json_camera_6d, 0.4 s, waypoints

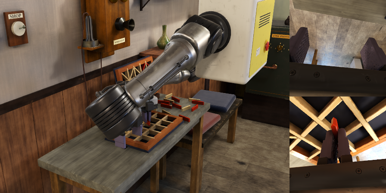R 6 101 1442, 1 94 35, 89 -17 42, 7. L -56 146 1121, 1 93 35, 52 -31 80, 94. Camera 668, -1 -94 -35
{"right": {"position": [0.006, 0.101, 1.442], "rotation": [-0.455, -0.310, 0.835, 0.890, -0.170, 0.423], "gripper": 0.007}, "left": {"position": [-0.056, 0.146, 1.121], "rotation": [-0.854, -0.174, 0.490, 0.520, -0.310, 0.796], "gripper": 0.094}}

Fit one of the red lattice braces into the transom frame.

{"right": {"position": [-0.045, 0.130, 1.377], "rotation": [-0.284, -0.335, 0.899, 0.959, -0.104, 0.264], "gripper": 0.000}, "left": {"position": [-0.056, 0.146, 1.121], "rotation": [-0.854, -0.173, 0.490, 0.520, -0.311, 0.796], "gripper": 0.094}}
